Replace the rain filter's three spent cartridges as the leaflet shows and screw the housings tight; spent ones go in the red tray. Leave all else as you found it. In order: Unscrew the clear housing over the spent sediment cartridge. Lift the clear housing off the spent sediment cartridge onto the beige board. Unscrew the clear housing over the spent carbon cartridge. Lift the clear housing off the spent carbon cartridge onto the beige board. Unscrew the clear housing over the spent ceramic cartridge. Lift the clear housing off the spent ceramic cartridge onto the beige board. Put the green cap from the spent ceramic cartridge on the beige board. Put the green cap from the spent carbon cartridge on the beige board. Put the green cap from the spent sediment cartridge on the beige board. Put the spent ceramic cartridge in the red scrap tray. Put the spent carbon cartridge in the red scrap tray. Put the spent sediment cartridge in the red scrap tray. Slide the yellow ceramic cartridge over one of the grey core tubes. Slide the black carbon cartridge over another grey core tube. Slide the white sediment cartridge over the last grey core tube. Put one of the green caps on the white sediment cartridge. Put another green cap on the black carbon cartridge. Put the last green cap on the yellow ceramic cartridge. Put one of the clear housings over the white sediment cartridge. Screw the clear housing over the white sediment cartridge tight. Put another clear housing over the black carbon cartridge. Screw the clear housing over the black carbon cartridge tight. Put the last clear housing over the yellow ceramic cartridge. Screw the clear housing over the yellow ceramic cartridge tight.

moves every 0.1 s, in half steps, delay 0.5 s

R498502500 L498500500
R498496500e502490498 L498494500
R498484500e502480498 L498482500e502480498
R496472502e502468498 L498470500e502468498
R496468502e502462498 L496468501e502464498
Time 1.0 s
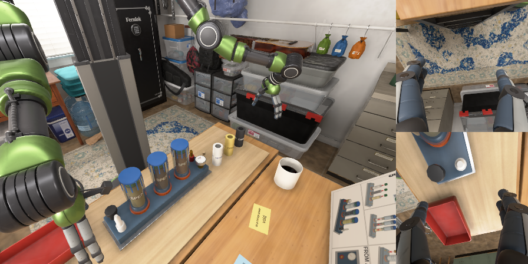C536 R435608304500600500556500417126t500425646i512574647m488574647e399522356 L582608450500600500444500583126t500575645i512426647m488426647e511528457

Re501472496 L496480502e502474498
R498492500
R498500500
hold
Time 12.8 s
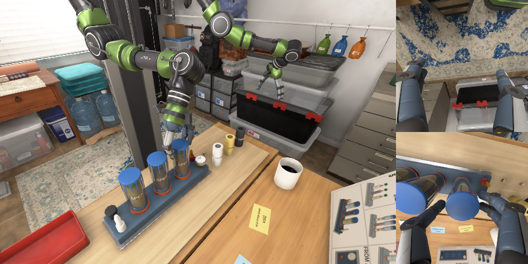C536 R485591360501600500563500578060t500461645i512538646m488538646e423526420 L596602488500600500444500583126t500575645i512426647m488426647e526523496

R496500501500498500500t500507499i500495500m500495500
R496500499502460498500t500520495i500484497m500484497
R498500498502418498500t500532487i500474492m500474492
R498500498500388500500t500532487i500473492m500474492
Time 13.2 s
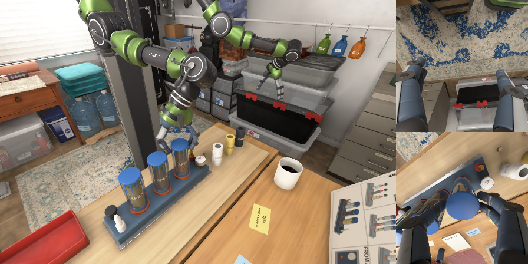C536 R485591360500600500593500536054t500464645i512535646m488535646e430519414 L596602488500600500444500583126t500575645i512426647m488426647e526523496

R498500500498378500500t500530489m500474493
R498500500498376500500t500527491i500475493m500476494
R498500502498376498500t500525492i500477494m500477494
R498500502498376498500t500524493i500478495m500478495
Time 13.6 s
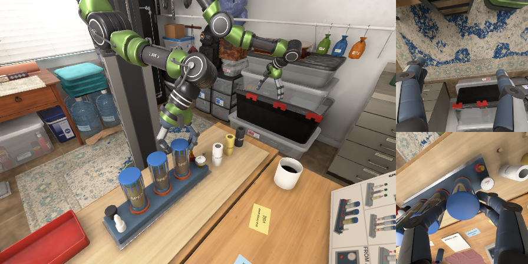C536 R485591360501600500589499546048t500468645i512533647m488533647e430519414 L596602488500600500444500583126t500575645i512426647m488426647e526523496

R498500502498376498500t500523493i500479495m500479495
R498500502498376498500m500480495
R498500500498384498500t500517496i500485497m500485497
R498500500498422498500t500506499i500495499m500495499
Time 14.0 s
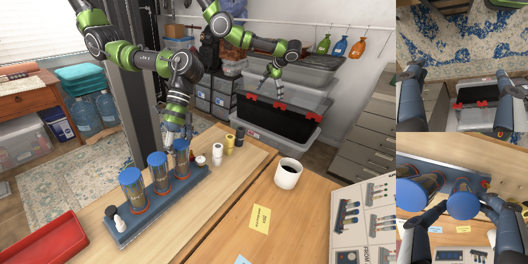C536 R485591359500600501533499594047t500469644i512533646m488533646e420529422 L596602488500600500444500583126t500575645i512426647m488426647e526523496

Rt500499500i500501500m500501500
R498500500502492498500t500498500i500502500m500502500
R498500500502510498500t500497500i500503500m500503500
R496500501502546500500t500497500i500504500m500504500
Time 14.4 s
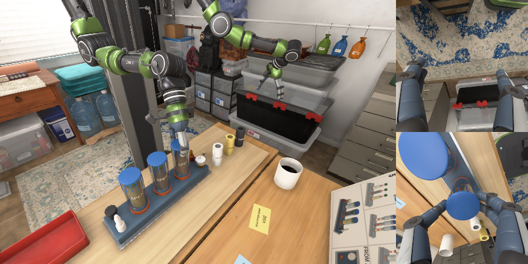C536 R485591359499600500450499586048t500468645i512533646m488533646e407536427 L596602488500600500444500583126t500575645i512426647m488426647e526523496

R496502501500584500500t500495500i500504500m500504500
R496502501500608500500i500502500m500502500
R498500500498618500500
R498498498498620500500
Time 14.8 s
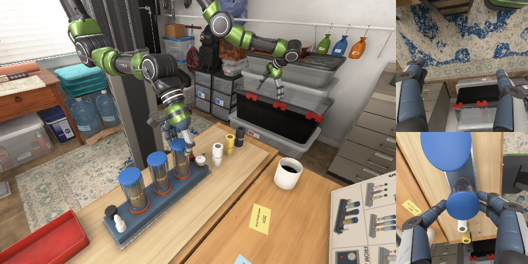C536 R485591359500600500438500578053t500465645i512535647m488535646e406536427 L596602488500600500444500583126t500575645i512426647m488426647e526522496

R498500500498620500500t500500501
R496500501500620500500
R496500501500620500500
R496500501500620500500
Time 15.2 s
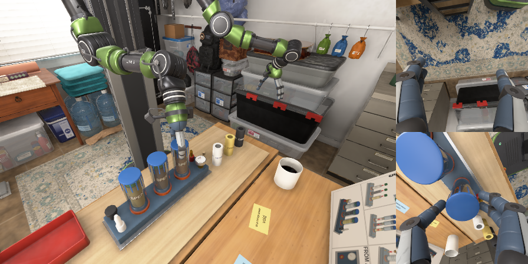C536 R485591360500600501483499599060t500461645i512538647m488538646e410535426 L596602488500600500444500583126t500575645i512426647m488426647e526522496

R496500501500612502500t500504500i500496500m500496500
R496500501500578502500t500505500i500495500m500495500
R496498501500540500500t500505500i500495500m500495500
R496500501500516500500t500505500i500495500m500495500
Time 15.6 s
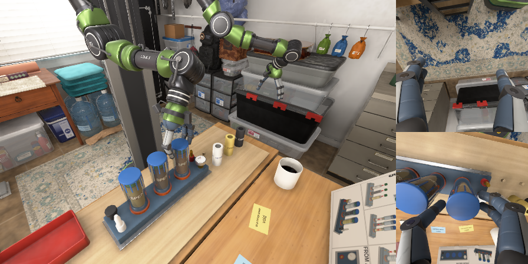C536 R485591360501600500556499583061t500461646i512538647m488538646e420528422 L596602488500600500444500583126t500575645i512426647m488426647e526523496

R496500501500500500500t500504499i500497500m500497500
R496500501500460500500t500517495i500487497m500487497
R498502500500416500500t500529489i500476494m500477494
R498502500500388500500t500532487i500473492m500474492
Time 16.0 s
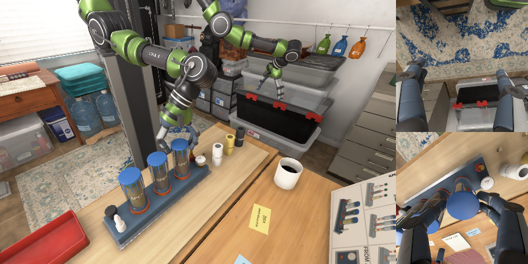C536 R485591360500600500593500536054t500464646i512535647m488535646e430518414 L596602488500600500444500583126t500575645i512426647m488426647e526523496

R498500500500378500500t500530489m500474493
R498500500500376500500t500527491i500475494m500476494
R498500502498374498500t500526492i500476494m500477495
R498500502498376498500t500525492i500477494m500478495
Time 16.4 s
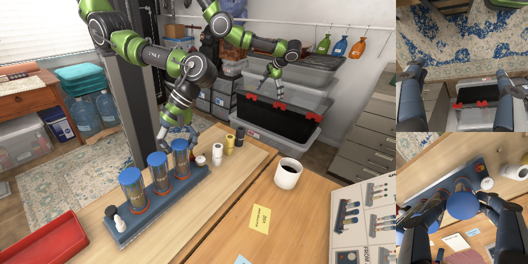C536 R485591360500600500589500546049t500468645i512534646m488533646e430519414 L596602488500600500444500583126t500575645i512426647m488426647e526523496

R498500502498376498500t500524493i500478495
R498500502498376498500t500524493i500479495m500480495
R498500502498382498500t500518496i500484497m500485497
R498500500498420498500t500506499i500495499m500495499
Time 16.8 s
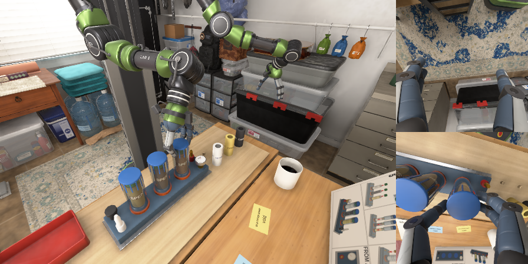C536 R485591359500600501534499594047t500469644i512533646m488533646e420529422 L596602488500600500444500583126t500575645i512426647m488426647e526523496

Rt500499500i500501500m500501500
Rt500498500i500502500m500502500
Rt500497500i500503500m500503500
Rt500497500i500504500m500504500
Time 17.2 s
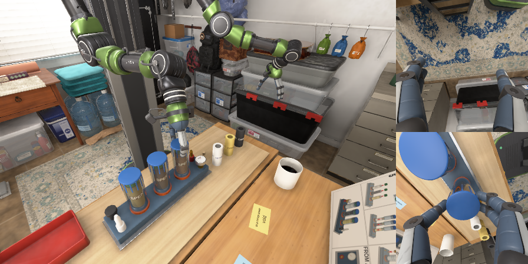C536 R486591360499600500450499587048t500468645i512533646m488533646e407536427 L596602488500600500444500583126t500575645i512426647m488426647e526523496

R496502501t500497500
Rt500497500i500502500m500502500
hold
Rt500498500
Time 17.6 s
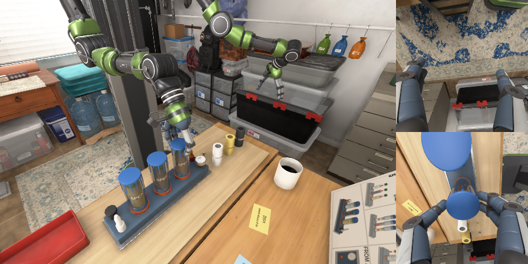C536 R486591360500600500437500577052t500466645i512535647m488535646e406536427 L596602488500600500444500583126t500575645i512426647m488426647e526522496

hold
R498500502
hold
hold
R498500500
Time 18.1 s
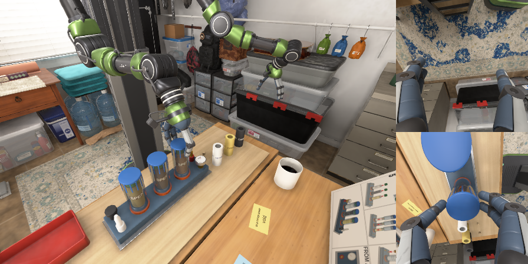C536 R485591359500600500437500577059t500462645i512538647m488538646e406536427 L596602488500600500444500583126t500575645i512426647m488426647e526522496

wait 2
R496502501502542500500
R496502501502584500500
R496502501500614500500
R498500500498620500500
R498500498498622500500
R498500498498620500500
R496500499498620500500
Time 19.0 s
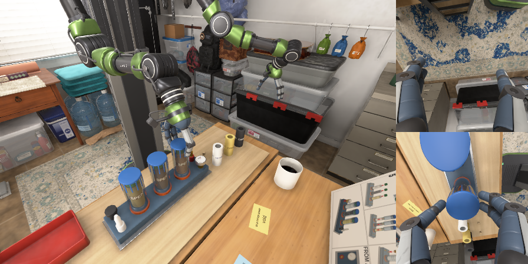C536 R485591360500600500442499581060t500461645i512538647m488538646e406536427 L596602488500600500444500583126t500575645i512426647m488426647e526522496

R496500501500620500500
R496500502500620500500
R496500502500614502500t500504500i500496500m500496500
R496498501500580502500t500505500i500495500m500495500
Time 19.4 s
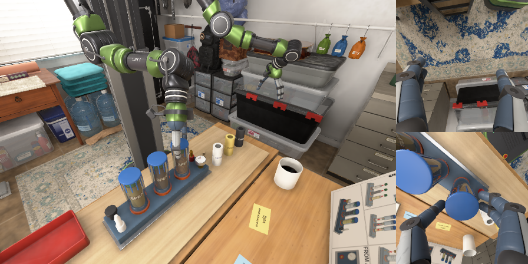C536 R485591360500600501520499598060t500461645i512538647m488538646e417530423 L596602488500600500444500583126t500575645i512426647m488426647e526522496

R496498501500542502500i500495500
Rt500504500i500495500m500495500
R496500501500498500500t500506499i500495499
R496500501500460498500t500520495i500485497m500484497
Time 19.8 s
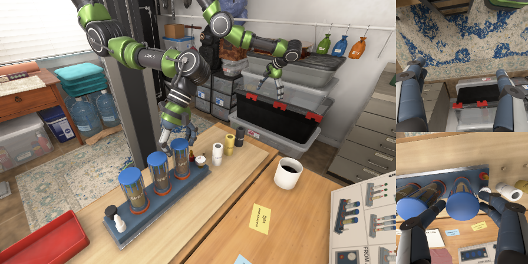C536 R485591360501600500576499565060t500461645i512538647m488538646e426524418 L596602488500600500444500583126t500575645i512426647m488426647e526523496

R498500498500418498500t500533488i500474493m500474493
R498500500500388500500t500534487i500473492m500472492
R500500500500378500500t500532488i500473492
R500500500498376500500t500529490i500476493m500475493
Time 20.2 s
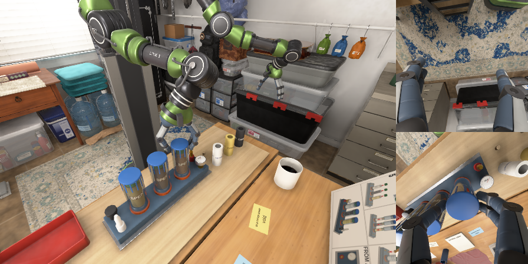C536 R485591360500600500594500533052t500465645i512534647m488534646e431518413 L596602488500600500444500583126t500575645i512426647m488426647e526523496

R500500500498376498500t500526492i500478494m500477494
R500500500498376498500t500525493i500479495m500479495
R500500502498376498500t500524493i500480495m500480495
R498500502498378498500t500523493i500481495
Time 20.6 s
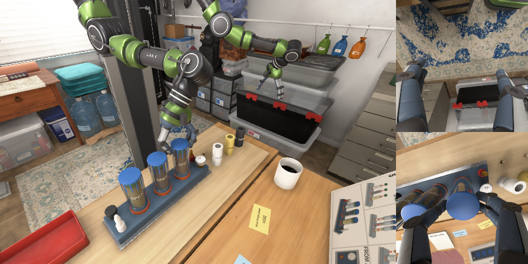C536 R485591360500600501566499575047t500468644i512532646m488533646e422526420 L596602488500600500444500583126t500575645i512426647m488426647e526523496

R500500502498384498500t500517496i500486497m500485497
R500500500500422498500t500506499i500495499m500495499
R498500500500464498500t500499500i500501500m500501500
R498500500t500498500i500502500m500502500
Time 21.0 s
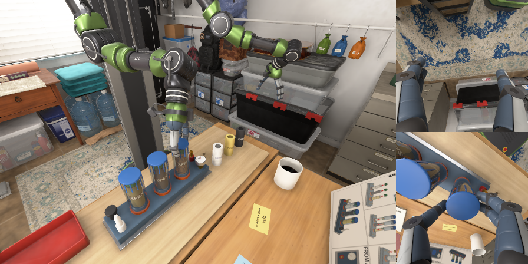C536 R485590359500600501504499600047t500468644i512532646m488532646e414533425 L596602488500600500444500583126t500575645i512426647m488426647e526523496

R498500500500508500500t500497500i500503500m500503500
R498500500500546500500t500496500i500504500m500504500
R496500501500584500500t500496500i500504500
R494502501500610500500t500497501
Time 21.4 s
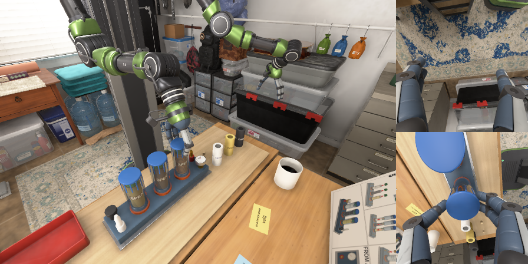C536 R485590360500600500440500580048t500467644i512533646m488533646e406536427 L596602488500600500444500583126t500575645i512426647m488426647e526522496

R496502501500618500500t500498501i500501500
R496500499498620500500
R498500500498620500500
R496500501498620500500
